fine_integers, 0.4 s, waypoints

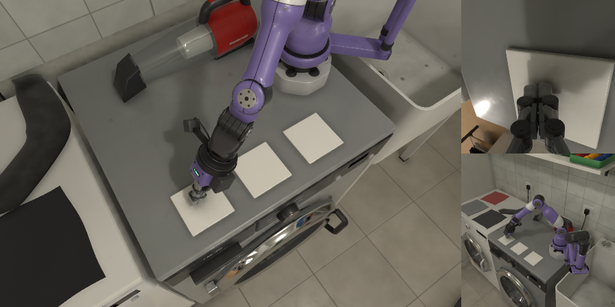R 379 -153 21, 32 -32 -89, -63 63 -45, 0. Camera 573 -28 615, -45 -12 -88, -22 98 -2
37884,-15332,2106,-11055,26778,-6356,0

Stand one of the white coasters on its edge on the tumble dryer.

38301,-14946,1805,-11076,26774,-6320,44
